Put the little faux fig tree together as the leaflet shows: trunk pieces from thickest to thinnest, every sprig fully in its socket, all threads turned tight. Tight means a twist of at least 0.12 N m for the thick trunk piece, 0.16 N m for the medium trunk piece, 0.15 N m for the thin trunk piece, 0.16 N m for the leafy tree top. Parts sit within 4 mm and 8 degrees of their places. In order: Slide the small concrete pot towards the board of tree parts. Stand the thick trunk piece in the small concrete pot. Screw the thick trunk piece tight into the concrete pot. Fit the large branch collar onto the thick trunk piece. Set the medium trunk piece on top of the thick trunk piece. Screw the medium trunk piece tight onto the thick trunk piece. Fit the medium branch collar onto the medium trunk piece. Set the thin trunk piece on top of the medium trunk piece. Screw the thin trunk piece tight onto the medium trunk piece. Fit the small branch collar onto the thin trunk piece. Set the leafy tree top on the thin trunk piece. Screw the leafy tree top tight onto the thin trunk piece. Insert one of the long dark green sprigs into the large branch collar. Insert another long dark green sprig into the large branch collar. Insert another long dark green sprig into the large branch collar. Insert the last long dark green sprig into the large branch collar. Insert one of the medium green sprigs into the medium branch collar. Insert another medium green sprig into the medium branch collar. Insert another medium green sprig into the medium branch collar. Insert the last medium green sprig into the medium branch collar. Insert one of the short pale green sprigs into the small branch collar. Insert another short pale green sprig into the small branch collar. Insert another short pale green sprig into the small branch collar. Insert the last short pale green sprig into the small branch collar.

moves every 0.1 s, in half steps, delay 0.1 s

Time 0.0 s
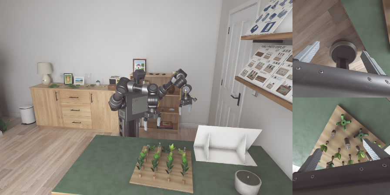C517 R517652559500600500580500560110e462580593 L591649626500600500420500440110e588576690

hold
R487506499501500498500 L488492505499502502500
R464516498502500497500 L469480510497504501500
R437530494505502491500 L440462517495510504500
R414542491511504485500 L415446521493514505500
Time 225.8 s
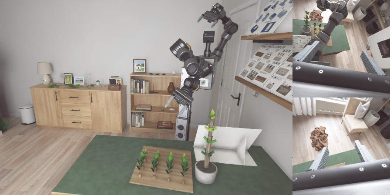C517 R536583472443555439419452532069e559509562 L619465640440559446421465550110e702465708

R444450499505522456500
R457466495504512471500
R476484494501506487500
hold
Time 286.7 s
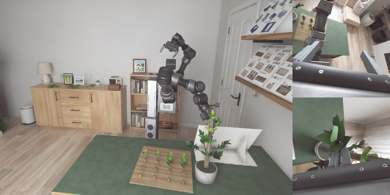C517 R612629508530572437504433425004e536553552 L547525645452559436412465533110e615525728

R497504496
R493506493
R491508491
R490512489
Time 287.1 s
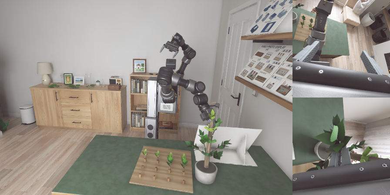C517 R612630507530572438504434425004e536554552 L547525645452559436412465533110e615525728

R490516485
R487518482
R485520482
R487518484
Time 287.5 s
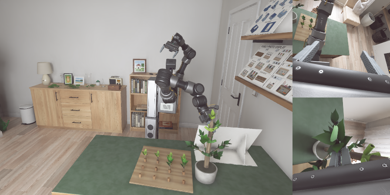C517 R609633504530572437504434425004e533557550 L547525646452559435412465533110e615525728

R492512489
hold
hold
hold
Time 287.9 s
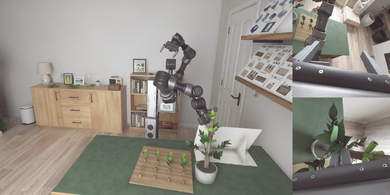C517 R608635502530572437504433426004e531560549 L547525646452559435412465533110e615525728

R498502498502500500500
hold
hold
R500504498500500500515
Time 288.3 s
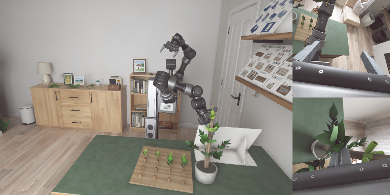C517 R608635502531572438504434425004e530560549 L547525646452559435412465533110e615525728

hold
hold
hold
R496496503
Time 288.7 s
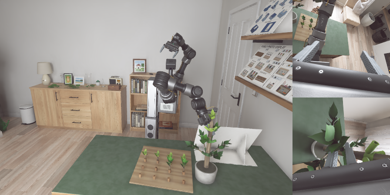C517 R607635502531572438504434425019e530560548 L547525645452559436412465533110e615525728

R481488509
R462480514
R440468518499504496500
R426454520501508492500
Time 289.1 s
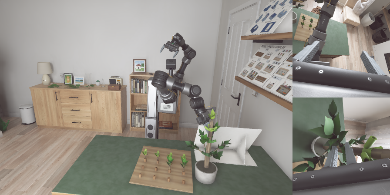C517 R604634503531572438504434425019e526559551 L548525645452559436413465533110e615525728

R421428515502516486500
R426404506503524479500e416492560
R446388490505528471500e428520534
R470378474506528463500e447522523
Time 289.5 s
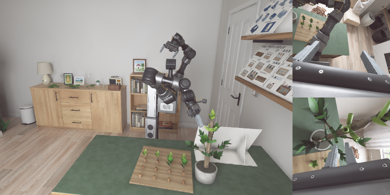C517 R589620506531569435490435425019e509556562 L547525645452559436412465533110e615525728

R491372457507522454500e461526510
R504370451504512449500e468544493
R514370447499502443500e470560478
R514372445495496442500
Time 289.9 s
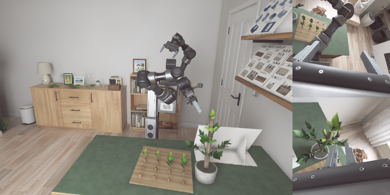C517 R585594499542561433460446426019e499563564 L548525645452559435412465533110e615525728

R512378446491494445500
R508390450490494453500
R502410463491496467500
R499434478493498481500
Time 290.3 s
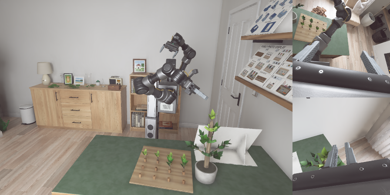C517 R587570488563539433445462426019e496573560 L547525645452559435412465533110e615525728

R498464490
hold
hold
hold
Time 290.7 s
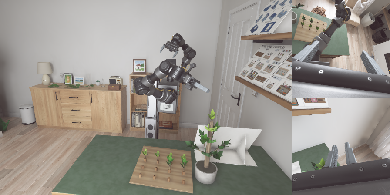C517 R587561485567532433443464426019e497573559 L547525645452559435412465533110e615525728

hold
hold
B500500505
B500500519
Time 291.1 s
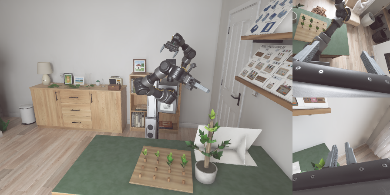C517 R587561485567531433443464426019e497573559 L547525645452559436412465533110e615525728

R502500502 B500500536
R506500503 B500500544
R508500503 B500500537
R502498502 B500500521
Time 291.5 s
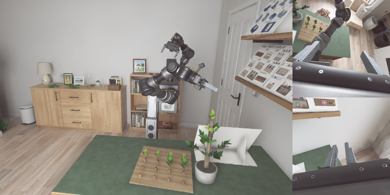C517 R604561489572531439449464422019e509573555 L551525645457559432410465526110e612525733

hold
R490498496
hold
hold
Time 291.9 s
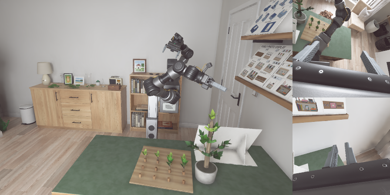C517 R612561491575531441452464420019e514573553 L553525645460559430409465522110e610525735

hold
R502500504
hold
hold
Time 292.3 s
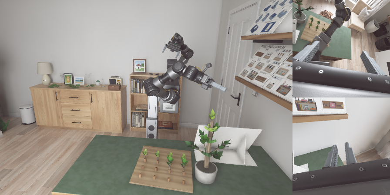C517 R612561491574531441452464420019e514573553 L553525645460559430409465522110e610525735

hold
hold
R484524505502498504506
R460548505506496510500
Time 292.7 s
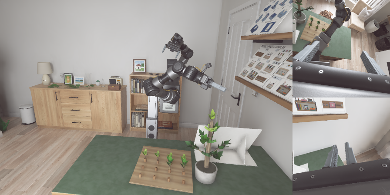C517 R612561491574531441452464420019e513573553 L553525645460559430409465522110e610525735

R434570508513490516500
R416582509517486519500
R406594511521482521500
R406596513521482523500
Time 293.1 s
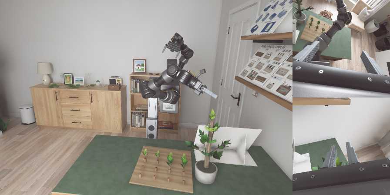C517 R600574492574543448460466415025e506579556 L553525645460559430409465522110e610525735

R408598515523480521500
R410600513523480519500
R414600511521480517500
R414604511521482515500
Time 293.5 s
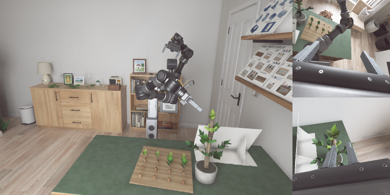C517 R581594495573559466477475406025e497584562 L553525645460559430409465522110e610525735

R418604509518484511500
R420606509518484509500
R424608509516484509500e494516500
R426608509514484508500e498518496
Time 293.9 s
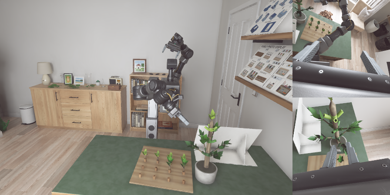C517 R564616497571569484491487401025e493587565 L553525645460559430409465522110e610525735

R430610508512486506500
R432610506512488504500
R436610506510490502500e504510492
R438614506508490502500
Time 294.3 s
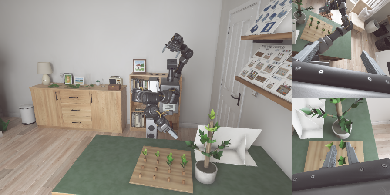C517 R549639498570572498501496400025e493591564 L553525645460559430409465522110e610525735

R440616508504492502500
R446616508504492500500
R452620508502494498500
R462620507500496498500e504550488
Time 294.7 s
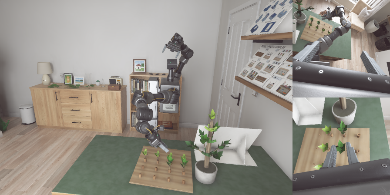C517 R537662500570571506508500400025e494597561 L553525645460559430409465522110e610525735

R482614511500498496500e500550496
R504602512500498496500e502550496
R526574511500498498500e500544494
R534546509e500530500
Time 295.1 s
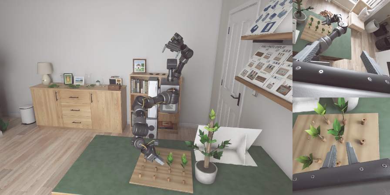C517 R533686501572569508511500401025e495608559 L553525645460559430409465522110e610525735

R524520505e500518502
Re498508500
R500498500500500500500
hold
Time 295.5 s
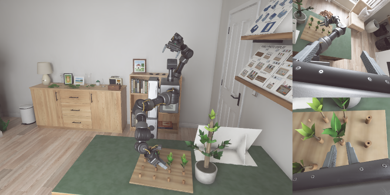C517 R538692502572569508511500401025e495612558 L553525645460559430409465522110e610525735

hold
R518508501
R534514505
R538516505
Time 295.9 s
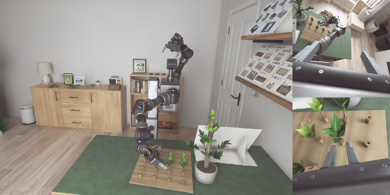C517 R539692502572569508511500401025e495613558 L553525645460559430409465522110e610525735

R530514503
R518510501
R510504502
hold
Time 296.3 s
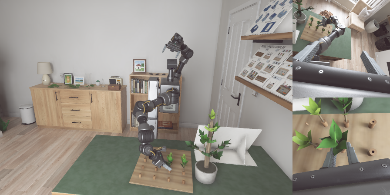C517 R545695503572569508511500401025e495616558 L553525645460559430409465522110e610525735

hold
hold
R500500500500500500474
hold
